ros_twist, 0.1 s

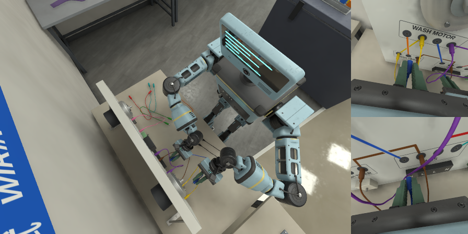R 594 45 151, 74 -1 -67, 0 -100 2, 12. L 569 218 281, 74 0 -67, 0 -100 0, 12. Base. Camera 650 163 1133, -22 -31 -93, -80 60 -1

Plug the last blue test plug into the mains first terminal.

right_twist: {linear: {x: 0.053, y: 0.002, z: -0.001}, angular: {x: 0.00, y: 0.00, z: 0.00}}
right_gripper: {position: 0.000}
left_twist: {linear: {x: 0.043, y: 0.000, z: -0.003}, angular: {x: 0.00, y: 0.00, z: 0.00}}
left_gripper: {position: 0.000}
cmd_vel: {linear: {x: 0.000, y: 0.000}, angular: {z: 0.00}}
